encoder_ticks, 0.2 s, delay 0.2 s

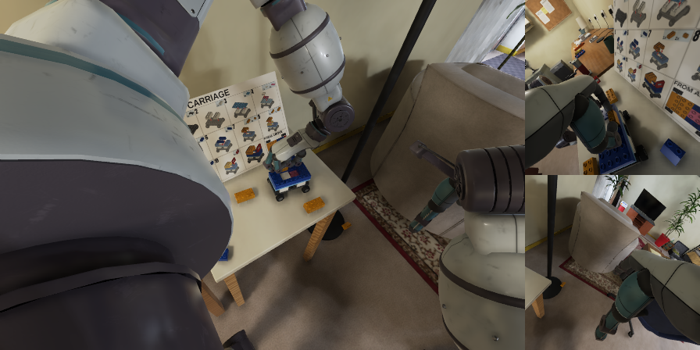R joints 57 9 -46 122 6 -115 49, 596 73 1000, 0 0 -100, 100 0 0, 119, tips 21 -14 152, 30 130 154, 6 130 155. L joints -44 133 17 107 -62 69 22, 456 440 837, -3 2 -100, 98 -18 -3, 13, tips 24 -34 133, 26 -80 135, 9 -55 79. Torso joints 496. Base. Head 58 53. Camera 143 62 1454, 31 51 -80, 85 -52 0
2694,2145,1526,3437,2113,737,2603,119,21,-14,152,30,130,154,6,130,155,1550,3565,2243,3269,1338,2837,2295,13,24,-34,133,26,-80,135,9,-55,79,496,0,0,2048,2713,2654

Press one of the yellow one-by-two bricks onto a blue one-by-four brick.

2696,2144,1525,3436,2113,737,2602,119,21,-14,152,30,130,154,6,130,155,1543,3566,2244,3264,1338,2833,2292,0,24,-40,130,27,-72,132,9,-56,79,495,0,0,2048,2713,2654
